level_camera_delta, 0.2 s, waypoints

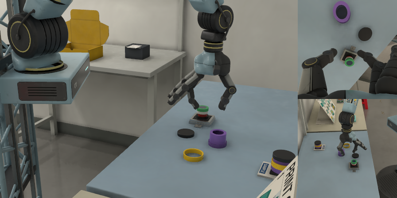R 200 411 1148, -1 100 1, -100 -1 7, 62, tips 0 -44 176, 30 124 157, 0 41 178, -30 124 157. Camera 507, 0 33 94, 100 -1 0

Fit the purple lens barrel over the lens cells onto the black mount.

R507501447500494499501t500499500i500500500m500500500r500500500
